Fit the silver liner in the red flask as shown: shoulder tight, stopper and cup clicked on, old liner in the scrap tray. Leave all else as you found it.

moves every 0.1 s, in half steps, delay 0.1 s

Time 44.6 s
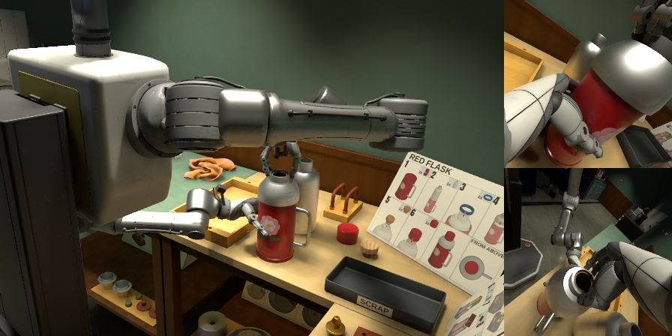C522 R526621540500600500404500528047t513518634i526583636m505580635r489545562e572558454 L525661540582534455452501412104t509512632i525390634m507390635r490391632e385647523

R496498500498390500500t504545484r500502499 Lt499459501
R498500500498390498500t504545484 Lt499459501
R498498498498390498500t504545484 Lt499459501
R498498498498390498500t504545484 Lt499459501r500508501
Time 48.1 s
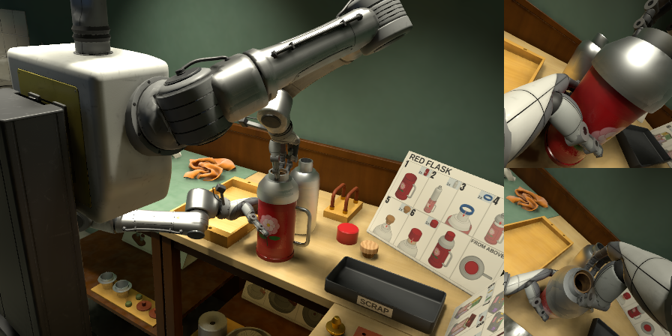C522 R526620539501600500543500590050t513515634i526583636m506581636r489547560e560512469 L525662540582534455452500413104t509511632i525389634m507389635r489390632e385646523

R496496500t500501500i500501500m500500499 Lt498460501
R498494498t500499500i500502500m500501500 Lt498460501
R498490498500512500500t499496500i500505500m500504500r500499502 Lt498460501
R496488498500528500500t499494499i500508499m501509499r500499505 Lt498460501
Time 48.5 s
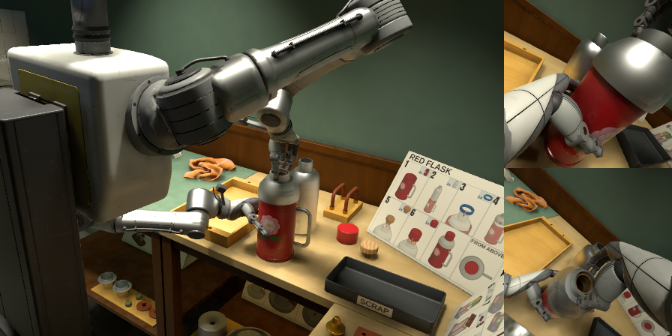C522 R526619539500600500544500590054t513514634i526585636m506584636r489547560e560512469 L525662540582534454451500413104t509511632i525389634m507389635r489390632e386646523

R496490500500550498500t499494500i500509500m501510499r500499506 Lt498460501
R498496500500570498500t500498500i500505500m500506500r500499506 Lt498460501
R498500500500590500500i500501500m500501500r500499505e464520569 Lt498460501
R498500500500602500500i500498500r500498504 Lt498460501
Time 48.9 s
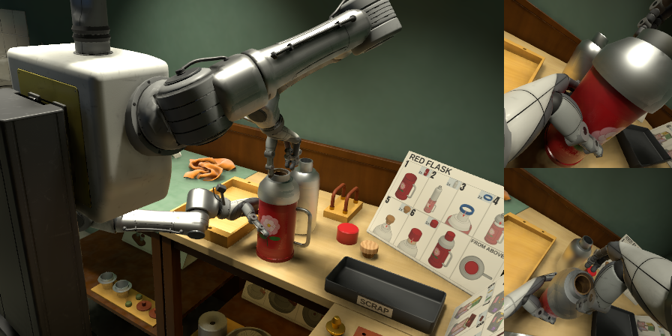C522 R526618539500600500576500566069t512508634i526594636m507593635r489545567e557513474 L525662540582534454451500413104t509511632i525389634m507389635r489390632e386646523

R498500500498606498500t500501500r500499503 Lt498460501
R498500498498608498500r500499502 Lt498460501
R498500498498608498500 Lt498460501
R498500498498608498500 Lt498460500
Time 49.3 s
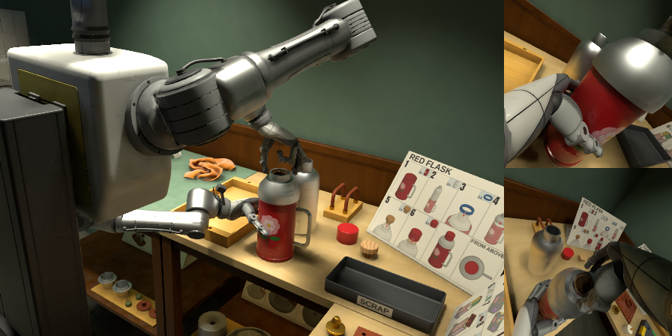C522 R526618540500600501600500496067t512509634i526592635m507592635r489543571e549519488 L525662540582534454451500413104t509511632i525389634m507389635r489390632e386646523

R498500498498608500500e481548536 Lt498460501i498539503
R498500498500608500500 Lt498460500
R500498498500608500500 Lt498459500r500509502
R498500498500608500500 Lt498459501
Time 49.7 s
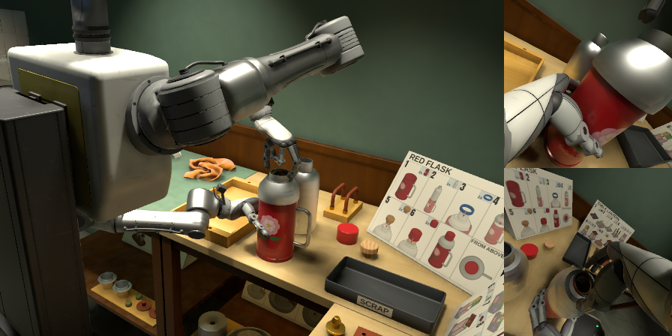C522 R525618540500600500569500427066t512509634i526592635m507592635r489543571e546528495 L525662540582534454452500413104t509512632i525390634m507390635r489391632e386646523

R500500498500608500500 Lt498459501
R500500498500608500500 Lt498459501
R500500496500608500500 Lt498459501r501508501
R500504496502608500500e535534465 Lt498459501
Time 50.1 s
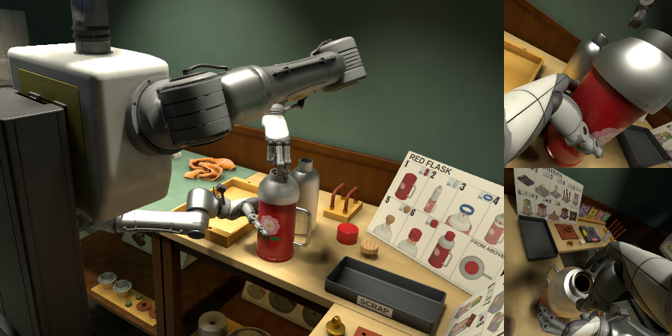C522 R525618540501600500499500400066t512509634i526592635m507592635r489543571e549538494 L525662540582534454451500413104t509512632i525389634m507390635r489391632e386646523

R500504496502608500500 Lt498459501
R502502498502608502500 Lt498459501r500508501
R500502498502608502500 Lt498459501
R500504496502608502500 Lt498459501
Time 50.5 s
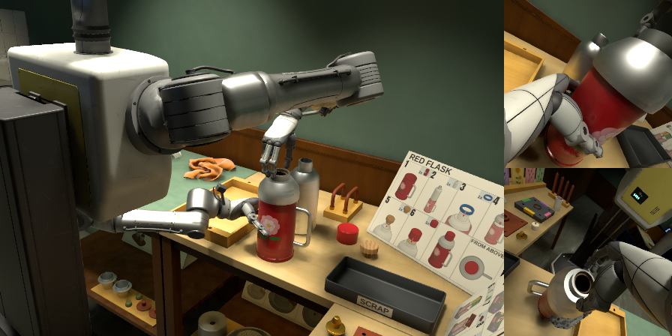C522 R525619540501600499430500429066t512509634i526592635m507592635r489543571e557544485 L525662540582534454451500413104t509512632i525389634m507390635r490390632e386646523

R500504496502608502500 Lt498459501
R500502498502608500500 Lt498459501r500509501
R500500498504608500500e543488408 Lt498459501
R498502498504608502500 Lt498459501e504502500
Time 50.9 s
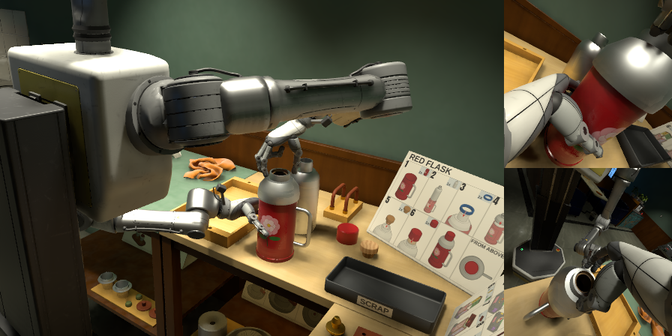C522 R525620540502600499400502498066t512509634i526592635m507592635r489543571e567545468 L525662540582534454451500413104t509512632i525389634m507390635r489391632e385646523

R498502498504596502500 Lt498459501
R498502498504580502500 Lt498459501
R498496500504550500500 Lt498459500
R498500498502522500500 Lt498459501
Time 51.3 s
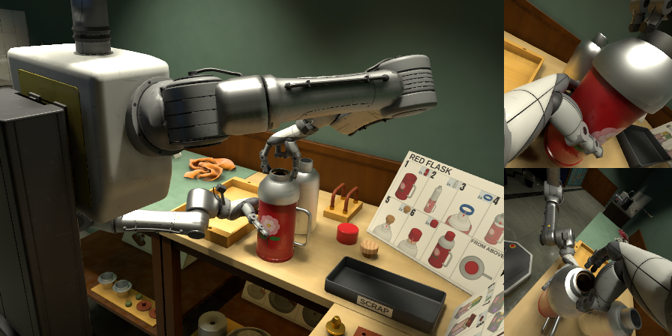C522 R526620540500600499418501557066t512509634i526592635m507592635r489543571e572540453 L525662540582534454451500413104t509512632i525389634m507390635r489391631e385646523

Lt498459500
Lt498459500
R498498500t500502500i500499500m500499500 Lt498459500
Rt501505500i500496500m500496500 Lt498460500
Rt501508500i500492500m500492500 Lt498459500r500509502
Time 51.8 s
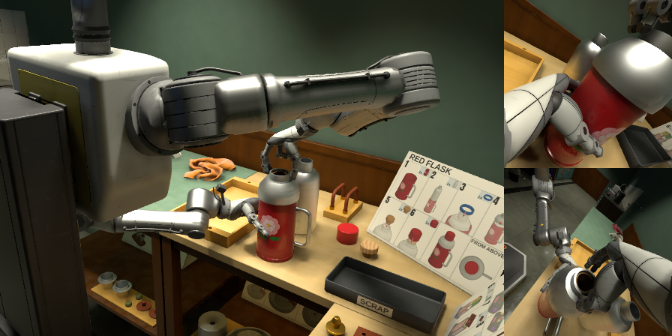C522 R526620539500600500421500561066t512509634i526592635m507592635r489543571e573539452 L525662540582534454451500413104t509511632i525389634m507390635r489391631e386646523

Rt502510500i500490500m500490500 Lt498459500
Rt502511500i500489500m500489500 Lt498459500
Rt500499500i500499500m500496500 Lt498459500
Rt501513498i499494499m500495498r500500499 Lt498459500r500509501
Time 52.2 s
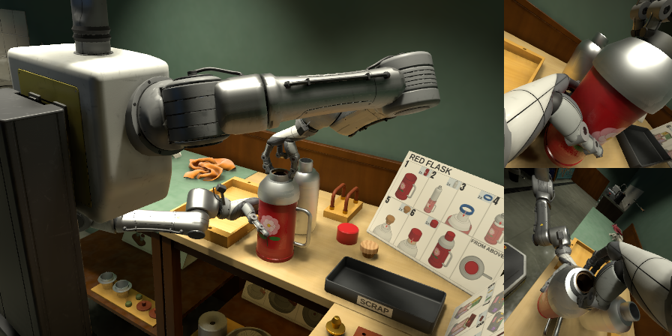C522 R526620540500600500421500561052t513516634i526584636m507584636r489543571e573539452 L525662540582534454451500413104t509511632i525389634m507389635r489390632e386646523

Rt503532493i498486497m499487496r500500497 Lt498460500
R498498498500498500500t505547485i497477495m499479493 Lt498459500
R498498498500478500500t505546485r500500497 Lt498459500
R498498500500450500500t505547484i497474494m500477493r500500497 Lt498459501
R498498500500420500500t505546484r500500497e485534555 Lt498459500m499520500
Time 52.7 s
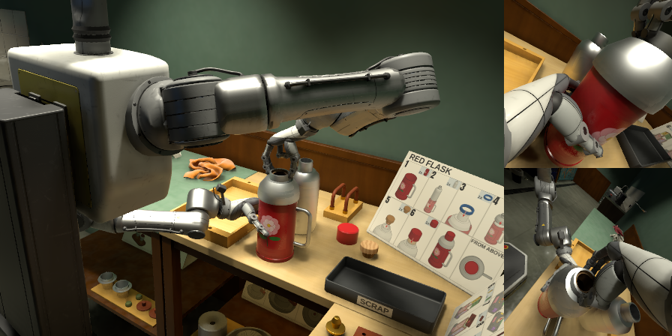C522 R526620539500600500417500557049t513518634i526584635m506583635r489543568e573540452 L525662540582534454451500413104t509511632i525389634m507390635r489391632e386646523

R496498500500400500500t505546484r500500497 Lt498459500
R496498502500390500500t505546484m500477492r500501497 Lt498459500
R496498502498386500500t505546484r500501497 Lt498460500
R498498500498386498500t504546484r500501497 Lt498459500
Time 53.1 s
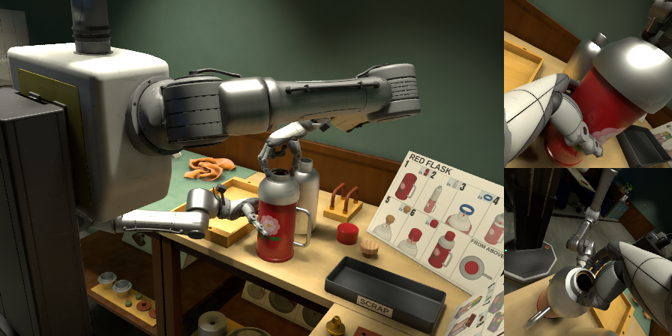C522 R526620539500600501400500495048t513518634i526584636m506583635r489544564e568546465 L525662540582534454451500413104t509511632i525389634m507390635r489391632e386646523

R496498500498386498500t504546484 Lt498459500
R498496500498388498500t504546484r500501498 Lt498459501
R498496500498388498500t504546484 Lt498459500
R498496500498386496500t504546484r500502499e444470567 Lt498459500
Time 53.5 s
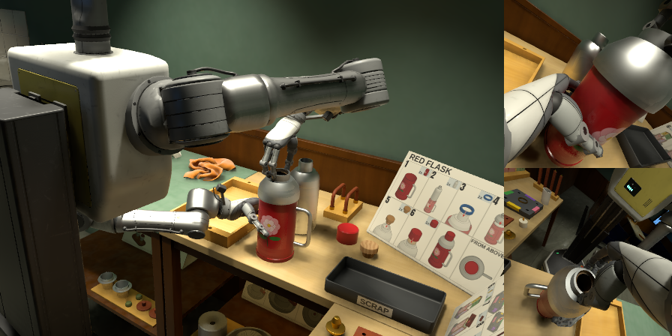C522 R526620539499600501435500424048t513518634i526584636m506583635r489545561e558546483 L525662540582534454451500413104t509511632i525389634m507390635r489391632e386646523

R498496498498386496500t504546484 Lt498459500
R498496498500386498500t504546484 Lt498460500
R500496500500388498500t504546484 Lt498460500
R500496500500386498500t504546484 Lt498459500
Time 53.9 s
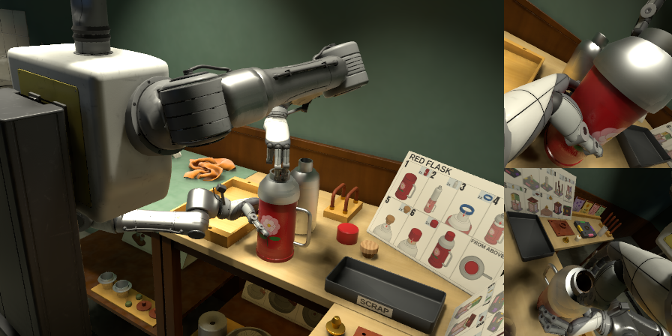C522 R525620539499600501509501400048t513518634i526584636m506583635r489547560e549539493 L525662540582534454451500413104t509511632i525389634m507390635r489391631e386646523

R500496500500388496500t504546484e481446508 Lt498459500
R500496500500388498500t504546484 Lt498459500
R500496500500386498500t503546484 Lt498460500
R500496500500386498500t503546484 Lt498460500
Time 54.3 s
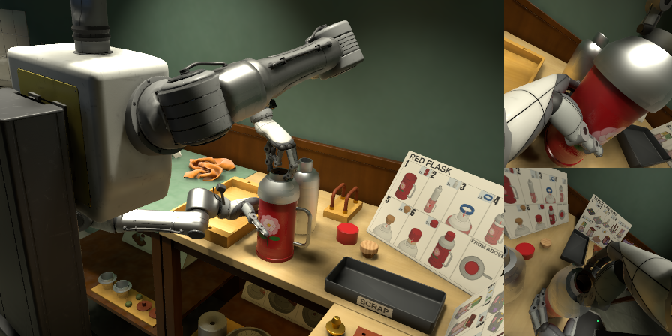C522 R525620539499600500578500437048t513518634i526584636m506583635r489547560e546529495 L525662540582534454451500413104t509511632i525389634m507389635r489390631e386646523

R500496500500388498500t503546484 Lt498460500
R500496500500388500500t503546483m501477492 Lt498460500
R500496500502388500500t503546483e534458441 Lt498459500
R500496498502388500500t503546483 Lt498460500r501510502
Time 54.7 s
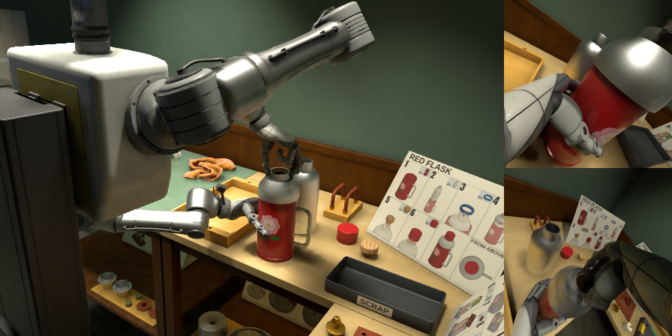C522 R525620540500600499599500514048t513518634i526583636m506583635r489547560e550520487 L525662540582534454451500413104t509511632i525389634m507390635r489391631e386646524

R498496498500390500500t503546483 Lt498460500
R498496498500402500500t503546483 Lt498460500
R498494498502420500500t503546483 Lt498460500r500509501
R498496500502452500500t503546484e515490465 Lt498459501
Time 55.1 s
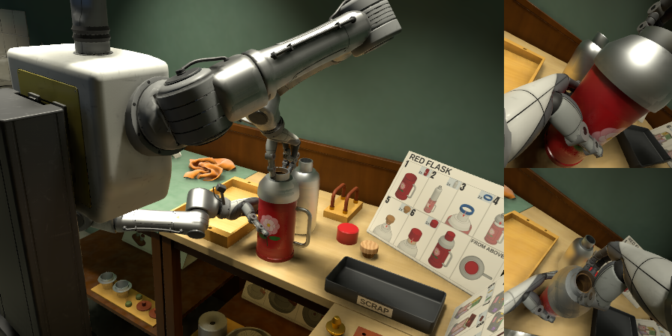C522 R525619539500600499561500579048t513518634i526583636m507583635r489547560e558514473 L525662540582534454451500413104t509511632i526389634m507390636r490391632e386646524

R500498498502482502500t503546484 Lt498459501
R498498500t503546484 Lt499459501
Rt503546483 Lt499459501
Rt503546483 Lt499459501
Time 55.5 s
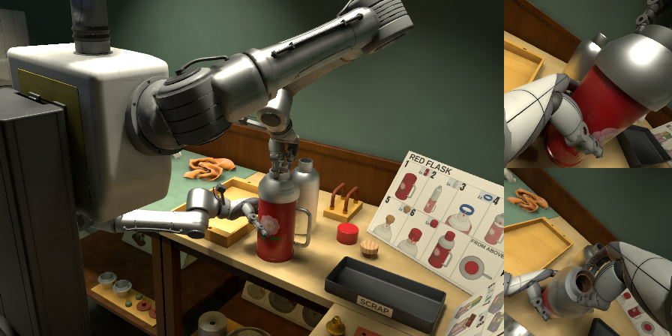C522 R525619539500600500543500590049t513518634i526583636m507583635r489547560e560512468 L525662540582534454451500413104t509512632i526389634m507390636r490391632e386646523

R498482498t503546484 Lt499459501
R498462498t503546484 Lt499459501
R498434498t503546484 Lt499459501
R500414498t503546483 Lt499459501
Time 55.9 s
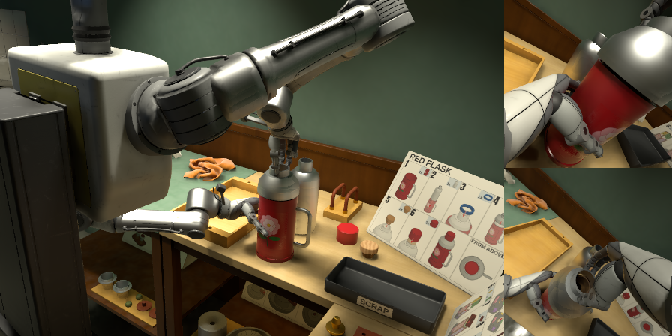C522 R525616539500600500543500590049t513518634i526583636m507583635r489547560e560510466 L525662540582534454451500413104t509512632i526389634m507390635r490391632e385646523

R521406494500506500500t503546483 Lt499459501
R545414486500516500500t503546483e493448441 Lt499459501
R574438479500526500500t503546484 Lt499459501
R595466473498532500500t503546484 Lt499459501
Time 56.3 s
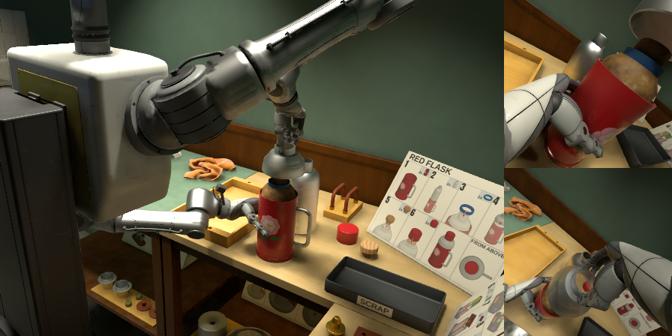C522 R530598538500600501548499588048t513518634i526583636m507583635r489547560e558498456 L525662540582534454451500413104t509511632i526389634m507389635r490391632e386646523

R605494472498536500500t503546484 Lt499459501
R607510470500540500500t503546483 Lt499459501
R601528471500540498500t503546483e516522481 Lt499459501
R595542473500538498500t503546483e514526497 Lt499459501
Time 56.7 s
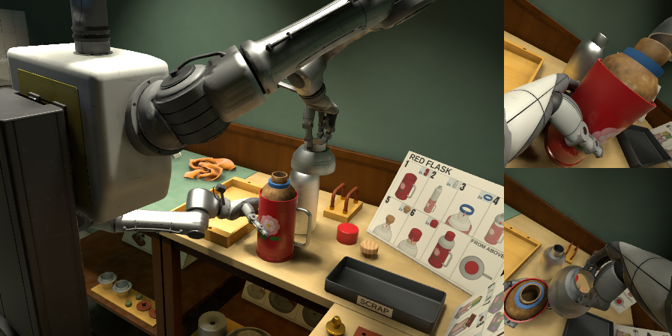C522 R551595533499600500568500573048t513518634i526583636m507583635r489547560e561499445 L525662540582534454451500413104t509511632i526389634m507389635r490391632e385646523

R587558476500538498500t502546484 Lt499459501
R582570477500538498500t502546484 Lt499459501
R576578479500536498500t502546483 Lt499459501
R576578479500534498500t502546483 Lt499459501
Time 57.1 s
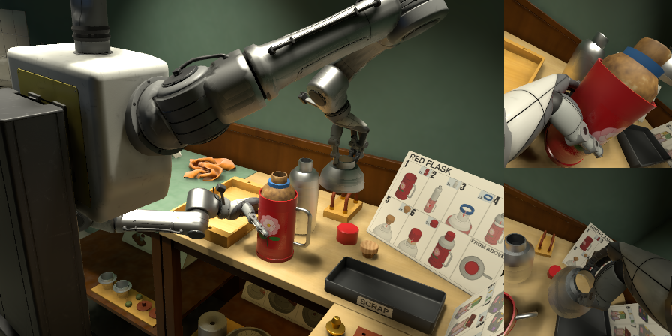C522 R570607528500600500585500552048t513518634i526583636m507583635r489547560e565505445 L525662540582534454451500413104t509511632i526389634m507389635r490391632e386646523

R574578479500534498500t502546483 Lt499459501
R574578481500534498500t502546484e513558531 Lt499459501
R572578481500534500500t502546484e511560533 Lt499459501
R572578481500534498500t502546483e509560531 Lt499459501
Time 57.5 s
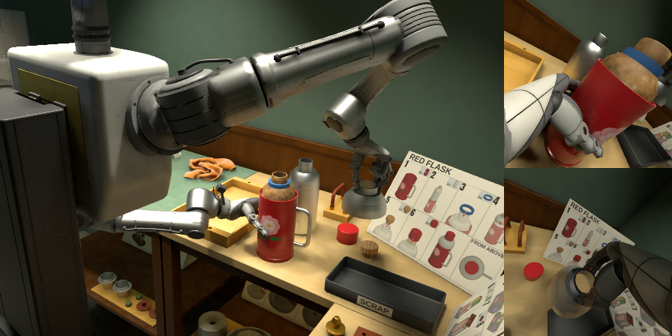C522 R586623523500600500595500530048t513518634i526583636m507583635r489547560e568516449 L525662540582534454451500413104t509511632i526389634m507389635r490391632e385646523

R574578479500536498500t502546483 Lt499459501
R574578481500536498500t502546483 Lt499459501
R574578481502534498500t502546483 Lt499459501
R572578481502532498500t502546483 Lt499459501
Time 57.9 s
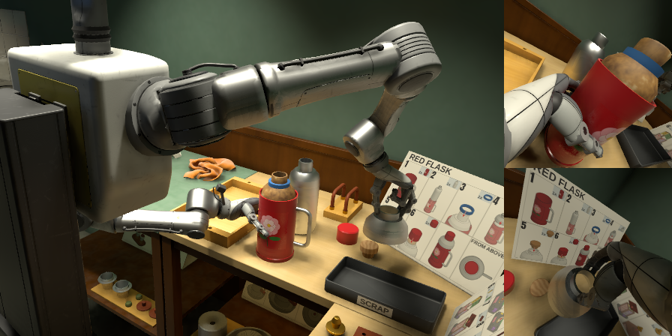C522 R602640519499600499600501505048t513518634i526583636m507583635r489547560e571529454 L525662540582534454451500413104t509511632i526389634m507389635r490391632e385646523

R564576482500530498500t502546484 Lt499459501
R549574486500524498500t502546484 Lt499459501
R531570493500516498500t502546483 Lt499459501i497538502
R516564495502510498500t502546483 Lt499459501m498520500
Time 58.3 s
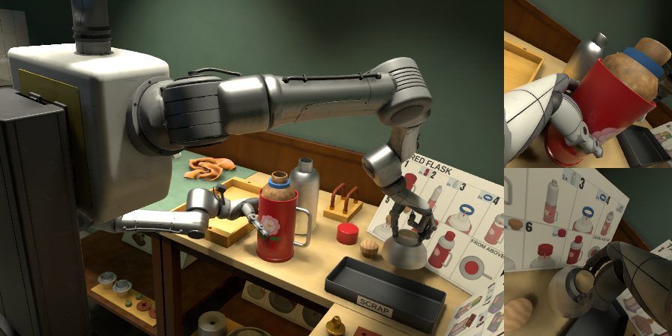C522 R616656515499600499599501484048t513518634i526583636m507583635r489547560e571545459 L525662540582534454451500413104t509511632i526389634m507389635r490391632e385646523

R506550499t502546483 Lt499459501
R498538500t502546483 Lt499459501
R496520502t502546483 Lt499459501
R496508502500500498500t502546483 Lt499459501
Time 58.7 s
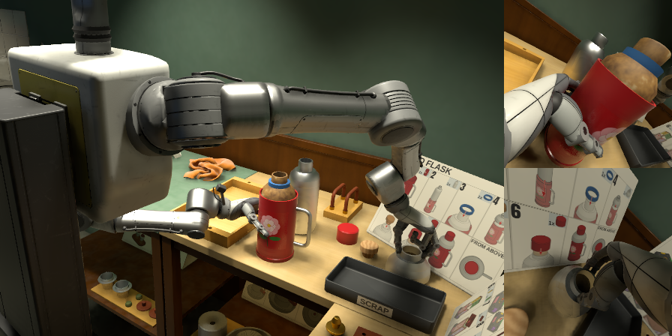C522 R618667514499600500598501479048t513518634i526583636m507583635r489547560e570556461 L525662540582534454451500413104t509511632i525389634m507389635r489391632e385646523

Rt502546484 Lt499459501
R496498500t502546484 Lt499459501
Rt502546484 Lt499459501
Rt501540488i497478495m500480494 Lt499459501
Rt500518497i499491499m500492498 Lt499459501
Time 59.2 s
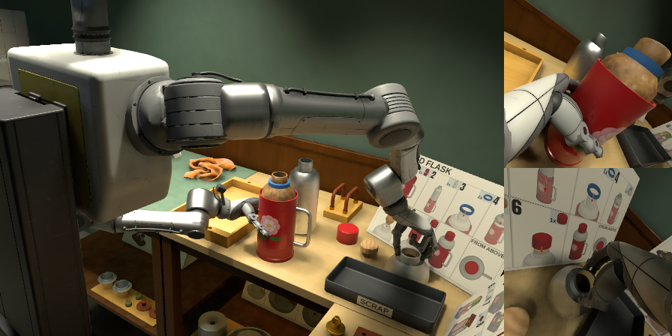C522 R618668515500600500598500479049t513518634i526583636m507583635r489547560e569556462 L525662540582534454451500413104t509511632i525389634m507389635r489391632e385646523

Rt500499500i500501500m500500501 Lt499459501
R498498500500502500500m500501500 Lt499459501
Lt499459501
Rt500500499i500501500m500501500 Lt499459501
Rt500499500i500502500m500502500 Lt499459501r500510502
R496482500t499495500i499506500m500506500r500499502 Lt499459501
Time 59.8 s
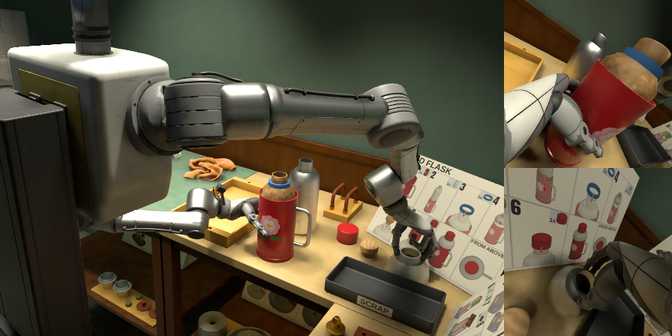C522 R618668515500600500598500478054t513515633i527586636m507585636r489547560e569557462 L525662540582534454451500413104t509511632i525389634m507389635r489391632e385646523

R494460499500498500500t499492500i499508500m500509500r500498505 Lt499459501
R476438502506492499500t499492500i499510500m500510500r500499506 Lt499459501r501509502
R447430503512484497500t499492500i500510500m500510500r500499506 Lt499459501
R425426507518478498500t499492500i500510500m500510500r500499505 Lt499459501
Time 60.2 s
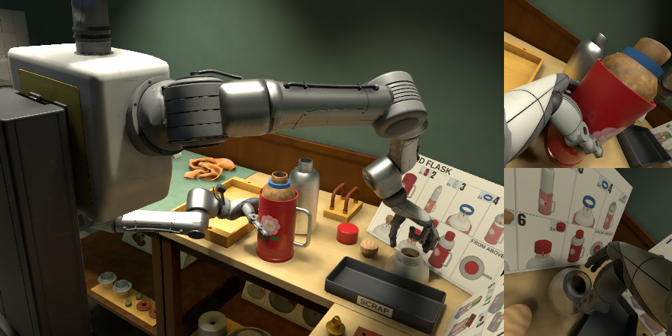C522 R615660515501600503598500482072t512507634i526596636m507595636r489545566e571550460 L525662540582534454451500413104t509511632i525389634m507389635r489391632e385646523

R411428510522474498500t499491500i500510500m500511500r500498504e506420460 Lt498459501r500508501
R405430511524474500500t498490500m500511500r500499503e504432460 Lt498459501
R401432511524474500500t498490500i499506500m500509500e502442458 Lt498459501
R401436509524472502500t499492499i500506499 Lt498459501
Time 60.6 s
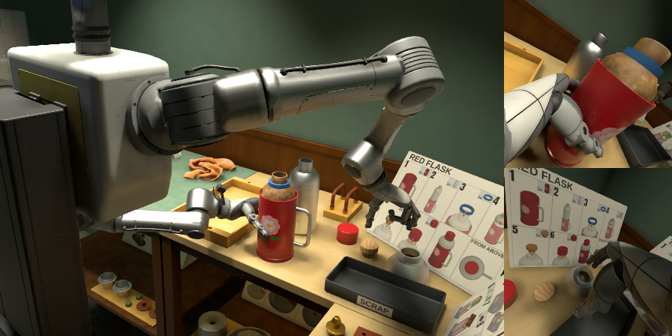C522 R598645518501598519600499500096t510496634i526607636m507609636r489543571e572533451 L525662540582534454451500413104t509511632i525389634m507389635r489390632e385646523

R403438509524472504500 Lt498459501r500509502
R403438511526472506500 Lt498459501
R400440513526472506500 Lt498459501i498538503
R398442513526472506500 Lt498459501r501508501
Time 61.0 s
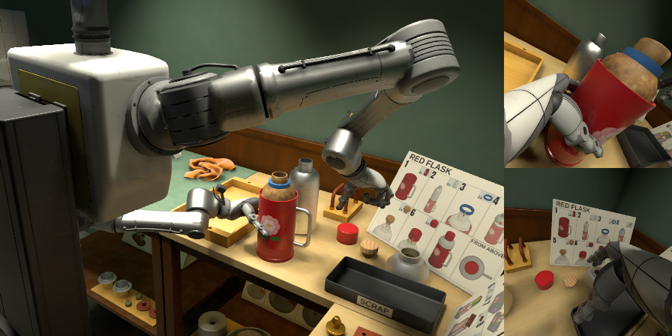C522 R578632521493593536598500519103t509490633i526612635m507612636r489543571e573525440 L525662540582534454451500413104t509511632i525389634m507389635r489390632e385646523

R398444513523472508500e501488464 Lt498459501
R398448513523472510500e501490470 Lt498459501
R398448515523472510500e500496478 Lt498459501
R402452515523474512500e502502478 Lt498459501
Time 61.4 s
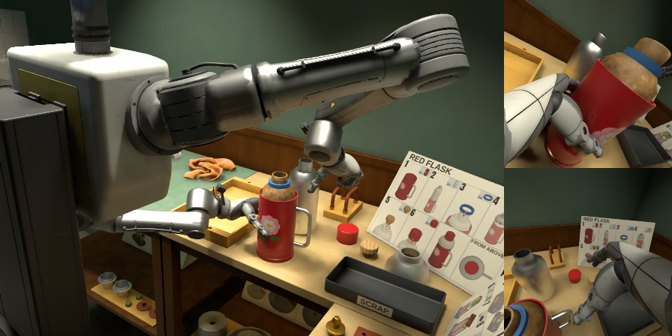C522 R557621524481585548593500538103t509490633i526612635m507612636r489543571e573522432 L525662540582534454451500413104t509511632i525389634m507389635r489390632e386646523

R408458514521476512500e501506488 Lt498459501
R423466511517478510500e506518482 Lt498459501m499520500
R437470508513482509500e508530475 Lt498459501
R455478506511488507500e508532477 Lt498459501
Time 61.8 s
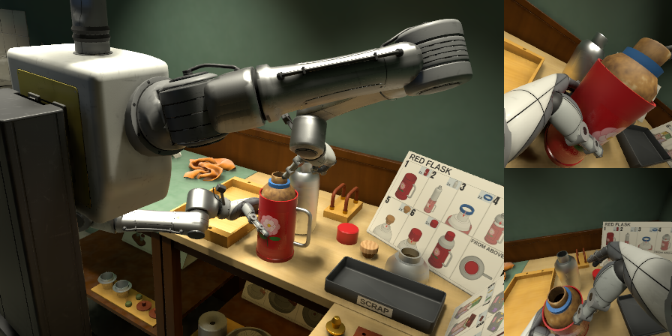C522 R539612527467577555585500552103t509490633i526612635m507612636r489543571e573524429 L525662540582534454451500413104t509511632i525389634m507389635r489390632e386646523

R470486503508492505500e505526486 Lt498459501
R482492502 Lt498459500
R492496501502498502500 Lt498459500
Lt498459501
